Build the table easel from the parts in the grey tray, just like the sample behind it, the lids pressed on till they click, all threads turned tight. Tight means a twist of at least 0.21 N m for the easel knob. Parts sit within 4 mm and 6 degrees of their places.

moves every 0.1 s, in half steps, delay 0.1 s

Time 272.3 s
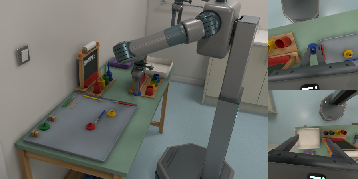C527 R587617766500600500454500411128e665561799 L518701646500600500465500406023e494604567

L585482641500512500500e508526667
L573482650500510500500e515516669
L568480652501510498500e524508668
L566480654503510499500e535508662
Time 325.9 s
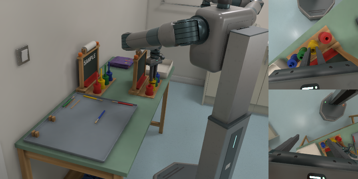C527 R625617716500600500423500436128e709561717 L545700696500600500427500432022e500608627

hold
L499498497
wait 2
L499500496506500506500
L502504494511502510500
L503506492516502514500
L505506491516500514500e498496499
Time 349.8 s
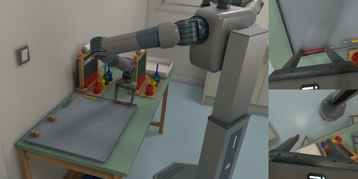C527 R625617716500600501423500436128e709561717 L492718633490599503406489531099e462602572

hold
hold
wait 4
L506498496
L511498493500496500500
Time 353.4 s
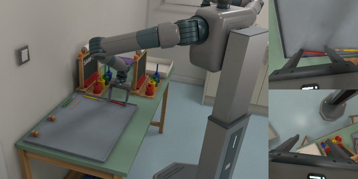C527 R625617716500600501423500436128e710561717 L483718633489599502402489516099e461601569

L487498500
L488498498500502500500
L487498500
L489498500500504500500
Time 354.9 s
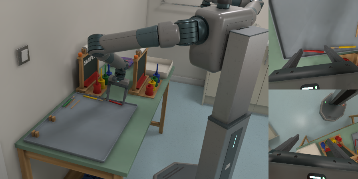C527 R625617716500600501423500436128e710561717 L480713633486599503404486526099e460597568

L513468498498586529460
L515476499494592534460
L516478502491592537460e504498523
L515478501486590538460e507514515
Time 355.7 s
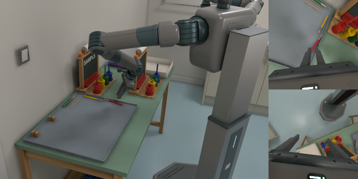C527 R625617716500600500423500436128e709561717 L484704634459589520483472594019e461595572

L515480499472582547500e514542507
L515488501472574547500e516542514
L513500500474562542500e519542518
L509518499483542530500e519546507
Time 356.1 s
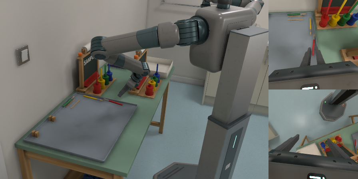C527 R625617716500600501423500436128e709561717 L487701634447580528534490594019e463602573

L503528499490522516500e515540499
L501526496
L501514498499502502500
hold
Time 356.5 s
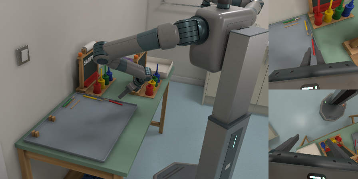C527 R625617716500600500423500436128e709561717 L488705634444577530547500588019e465609574

hold
hold
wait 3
L499510497
L496524499502498501500
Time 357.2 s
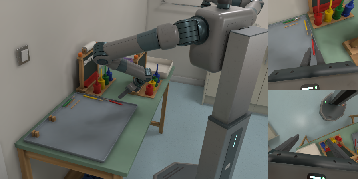C527 R625617716500600501423500436128e709561717 L488705634443577530547500588019e466609574

L494544498
L496558499
L496556499
L499546497
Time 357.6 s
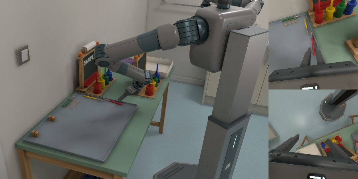C527 R625617716500600501423500436128e709561717 L487711634443576530546500589019e467613574

L499526497
hold
hold
L501498498
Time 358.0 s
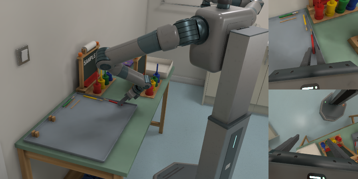C527 R625617716500600501423500436128e709561717 L487718634443576530546500589019e469617574

L501498498500500500492
hold
hold
L501498498500500500495
hold
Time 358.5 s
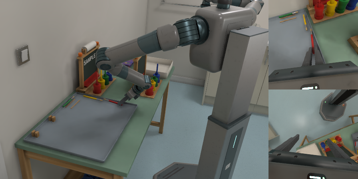C527 R625617716500600501423500436128e709561717 L487718634443576530546500589011e469617575

hold
hold
L499498497500500500496
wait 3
L501484498
L502464501503498499500
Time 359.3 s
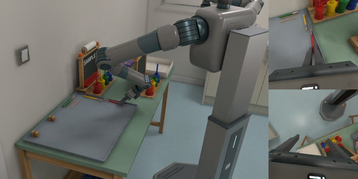C527 R625617716500600501423500436128e709561717 L487718634443577530546500589010e469617575

L508434507506496494500e481464493
L519412513514492484500e474450484
L538406529529482468500
L558412545539472450500
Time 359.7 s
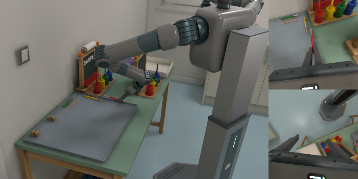C527 R625617716500600500423500436128e709561717 L488709636445577531545496589010e466612573

L571420558546464438500
L577424562546460432500
L581424565544460427500
L581424565541458423500e491494461
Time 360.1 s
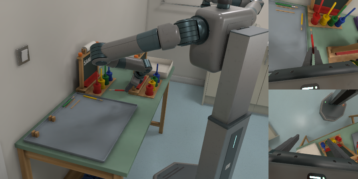C527 R625617716500600500423500436128e709561717 L499695644463583542520463591010e463608565

L581424564533458421500
L584424562528460417500
L582422562522460416500
L582422562518460415500
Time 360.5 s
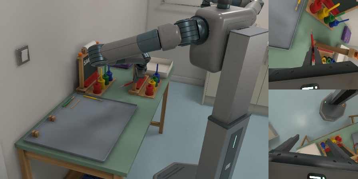C527 R625617716500600500423500436128e709561717 L512682656490583554476445580010e462607560

L583420560511462412500
L583420560506464413500
L579422558501468415500
L575430553497470420500
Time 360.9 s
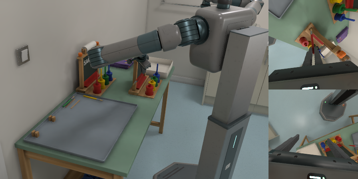C527 R625617716500600501423500436128e709561717 L526669667517577562434462565010e463609559

L559452543495478432500e508512518
L544480531495484449500
L526510516496492469500
L513528505
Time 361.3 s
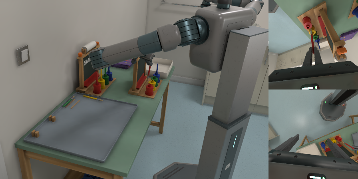C527 R625617716500600501423500436128e709561717 L537660675538567564416495554010e464611561

L503528499
L499520497
L499510497
L501504496
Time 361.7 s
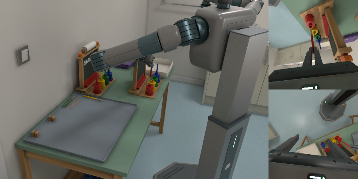C527 R625617716500600501423500436128e709561717 L538665676541564565415501553010e465615561

L501502496
hold
hold
hold
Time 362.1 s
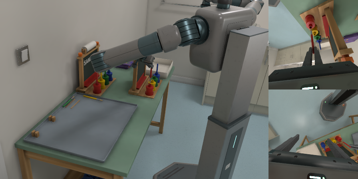C527 R625617716500600501423500436128e709561717 L539666676541565565415501553010e466615561

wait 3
L501504498
L500510500
L501516498
L501520498503498499500
L501530498
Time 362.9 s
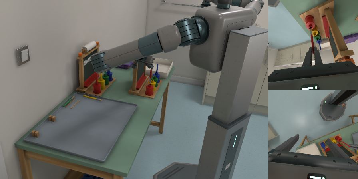C527 R625617716500600501423500436128e709561717 L538667677541565564415501553010e466616561

L501544498
L499562497500500500500
L499576496
L501570496
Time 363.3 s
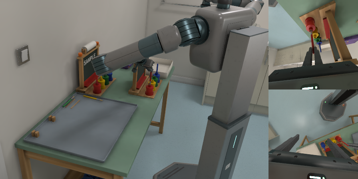C527 R625617716500600501423500436128e709561717 L538674677541564565415501552010e468620560

L501552496
L499532497
L499522497
L499514497
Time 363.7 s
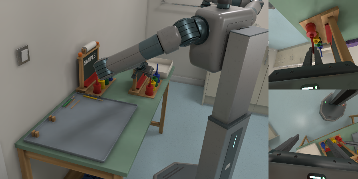C527 R625617716500600501423500436128e709561717 L539684676541564565415501553010e470624560

hold
hold
hold
L501498496500500500517
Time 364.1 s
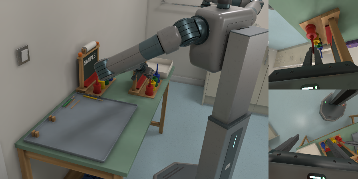C527 R625617716500600501423500436128e709561717 L538686677541564565415501552010e471625560

hold
hold
L501498498
L496492492
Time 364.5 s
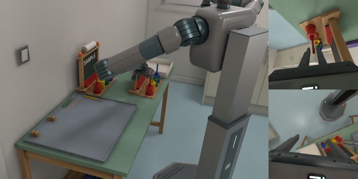C527 R625617716500600500423500436128e709561717 L539686676541564565415501552027e471625560

L490482481
L478462467
L467438450
L469408446500500500493
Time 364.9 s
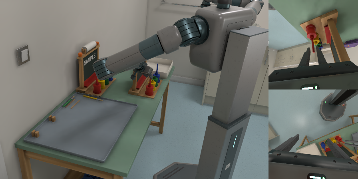C527 R625617716500600500423500436128e709561717 L536683673540564565415501552027e469623557

L475378457e459418466
L487362476
L495366490
L499394496
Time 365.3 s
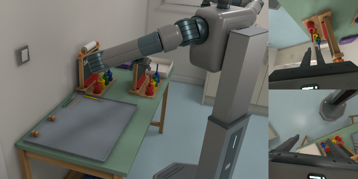C527 R625617716500600501423500436128e709561717 L532663667540564565415500552020e463611550

L503434497
L501466498
hold
hold
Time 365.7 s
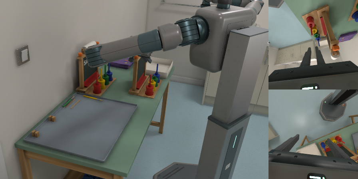C527 R625617716500600500423500436128e709561717 L532652667540564565415501552020e460604551

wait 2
R501500498 L501502496
R501508498e497510503 L501510496e499510502
R501520498e497522503 L501522496e499522502
R499534496e497538503 L501534498e499536504
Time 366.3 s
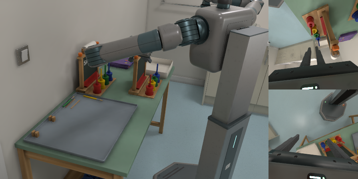C527 R625617716500600501423500436128e709561717 L532652667540564565415501552020e460604551

R499546497e497548503 L501546498e499548502
R499558497e497556503 L501558498e501556503
R501562498e497558501 L501562498e502560501
R501562496e497558501 L501562498e502558501
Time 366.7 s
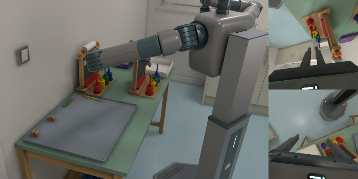C527 R625625716500600501423500436128e709568717 L532660667540564565415501552020e460611551

R501554496e497554501 L501554498e501554503
R501550496e497552501 L501552498e499552502
R501550498e497552501 L501550498e499552502
R501552498e497554503 L501552498e499554502
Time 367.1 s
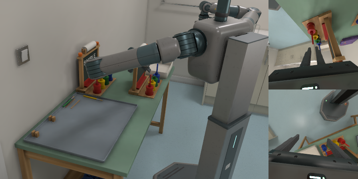C527 R625635716500600500423500436128e710578717 L532670667541564565415501552020e461621551

R499550497e497554503 L501550498e499552502
R499550497e497552503 L501550498e500552500
R499546497e497548503 L499548496e500548500
R501546498e497548501 L499546496e500548500
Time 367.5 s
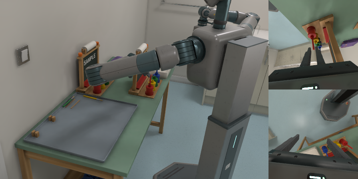C527 R625644716500600500423500436128e709587717 L532679667541564565415501552020e461630551

R501546498e497550501 L499546496e499548502
R501550498e497552501 L501550498e499552502
R501552498e497554501 L501552498e499554502
R501552498e497554503 L501554498e501556503
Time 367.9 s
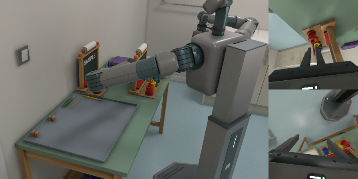C527 R625653716500600501423500436128e710595717 L532687667540564565415501552020e460638551

R501550496e497554503 L501550498e499552502
R501548496e497552503 L501548498e499550502
R501544496e497548503 L501544498e499548504
R499534497e495544502 L501534498e497542503
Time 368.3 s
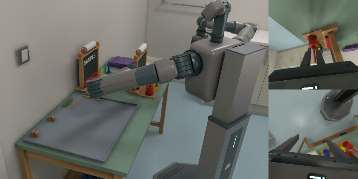C527 R625662716500600500423500436128e710605717 L532696667541564565415501552020e461648551

R499520497 L501520498e497526503
Le499514502
hold
hold
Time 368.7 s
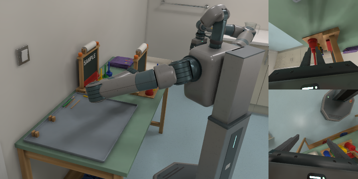C527 R625666716500600501423500436128e709610717 L532701667540564565415501552020e460653551

hold
hold
L501484498
L494470498499502502500
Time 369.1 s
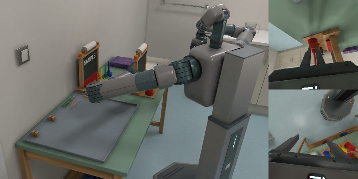C527 R625666716500600501423500436128e709610717 L532701667540564565415501552020e460653551

L474460495500508511500
L446464491499516521500
L406482485495528537500
L373496481491538548500
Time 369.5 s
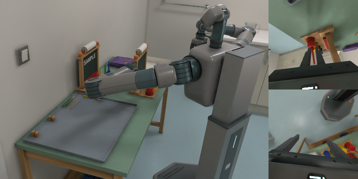C527 R625666716500600501423500436128e709610717 L527695666539567563418495557020e459648550

R501498498 L346510478488546555500
L336512477488552557500
L330514475486558557500
L329512474482560555500
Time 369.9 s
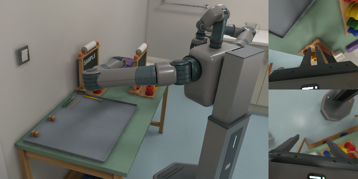C527 R625666716500600501423500436128e709610717 L502697662531582548441477577020e456635549

L329512474481562553500e497458537
L329512474478564549500
L326512475477566545500
L329512474474568542500
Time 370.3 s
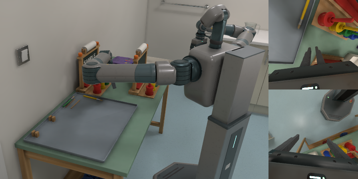C527 R625666716500600501423500436128e709611717 L473699658519594529480475595020e455628553

L330510475473566539500
L341510476473564535500e510482578
L365516479475554527500e511486570
L395524483480542520500
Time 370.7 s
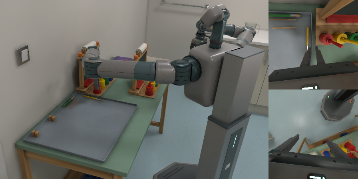C527 R625666716500600501423500436128e709610717 L445701653507599508521490597020e456625563

L436536489486526514500
L465536496492514510500
L488530498
L497516497
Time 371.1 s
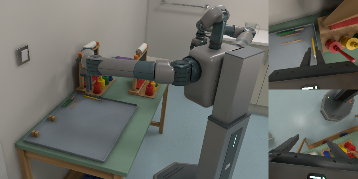C527 R625666716500600501423500436128e709611717 L434706652501600500537500593020e457625570

hold
hold
hold
hold
hold
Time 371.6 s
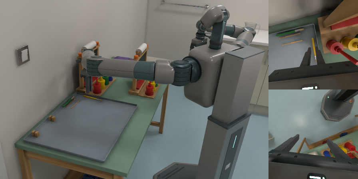C527 R625666716500600501423500436128e709611717 L433707652500600499537500593020e457626571

L501510498
L501524498
L501544498
L501558498
L501556498503498499500
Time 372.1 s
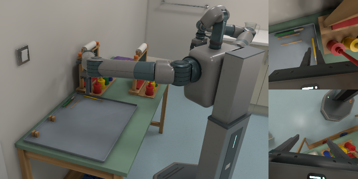C527 R625666716500600501423500436128e709611717 L433711651500600499537501593020e457628571

L501546498
L498524499
L501510498
hold
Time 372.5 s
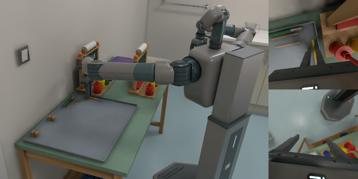C527 R625666716500600501423500436128e709611717 L433720651501600500536500593020e458633572

hold
L501498498
L501498498500500500492
hold
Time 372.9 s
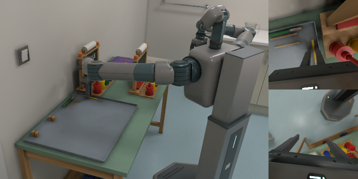C527 R625666716500600501423500436128e709611717 L433720651501600500536499593020e458633572

L501498498500500500495
hold
hold
hold
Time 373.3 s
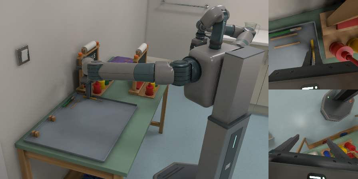C527 R625666716500600501423500436128e709611717 L433720651501600500536499593010e458633572

L501482498500500500496
L503464499500502500500
L512438496503506499500
L527424491506512496500e491462473
L560426481512526491500
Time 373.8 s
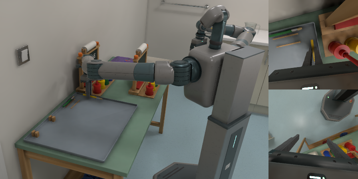C527 R625666716500600501423500436128e709611717 L434715652501600501537499593010e458631571

L595438473520542486500
L629450466528554482500
L648454462532560482500
L658452468536560483500e495500402
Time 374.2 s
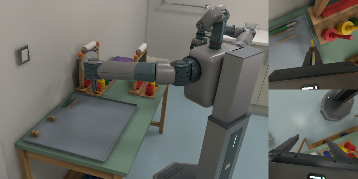C527 R625666716500600500423500436128e709611717 L447704648507599510555488583010e455626558

L662448476535558485500
L662444487532550488500
L661438495531544490500
L660436505531538492500
